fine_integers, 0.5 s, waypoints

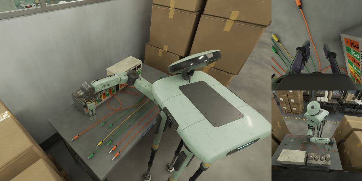R 410 540 99, -1 7 -100, 99 13 0, 44. Base. Camera -331 499 952, 69 -28 -67, -36 -93 3
40960,53951,9897,-20299,-23238,-730,4363,0,0,0

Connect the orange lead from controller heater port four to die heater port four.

33098,65324,8112,-16828,-26014,-433,4363,-5,-3,0
